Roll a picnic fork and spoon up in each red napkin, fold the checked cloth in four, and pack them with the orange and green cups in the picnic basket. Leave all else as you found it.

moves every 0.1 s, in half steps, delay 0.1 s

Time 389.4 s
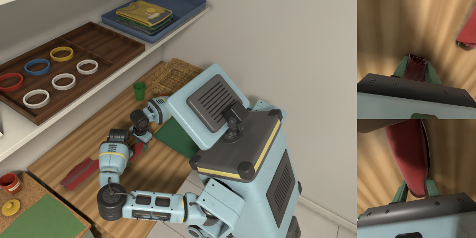C549 R468769436500600500419500559043e535714474 L448769408499600500420499559043e456707333

hold
R500500500500500500497 L501500498500500500497
hold
L500500500
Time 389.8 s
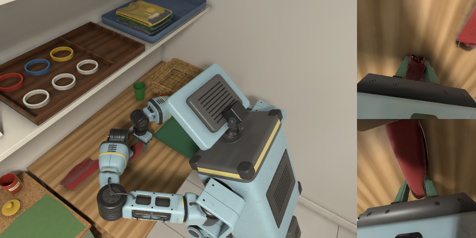C549 R468769436500600500419500559037e535714474 L448769408500600500420499559037e456707333

hold
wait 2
R501500498500500500497 L500500500500500500497
hold
L500500500500500500497
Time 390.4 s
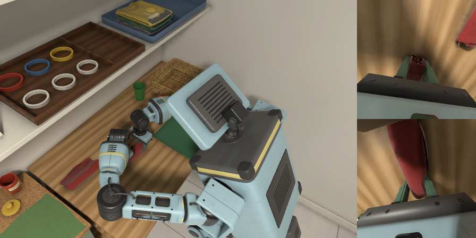C549 R468769435500600500419500559034e535714474 L448769408499600500420499559034e456707332

R499500502500500500497
hold
hold
R500500500500500500497 L500500500500500500497
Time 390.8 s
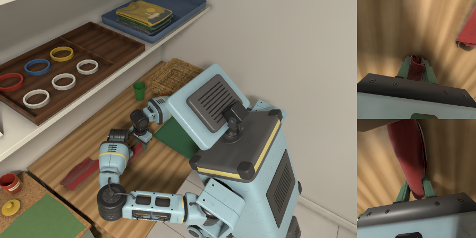C549 R468769436500600500419500559031e535714474 L448769408499600500420499559032e456707332

hold
R500500500500500500497 L500500500500500500497
hold
L500502500500500500497
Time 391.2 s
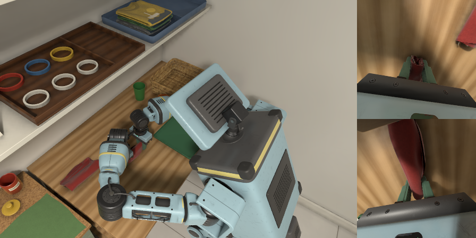C549 R468769436500600500419500559025e535714474 L448769408499600500420499559027e456707332

hold
R500502500500500500497 L500502500500500500497
hold
R500500500500500500497 L500502500500500500497
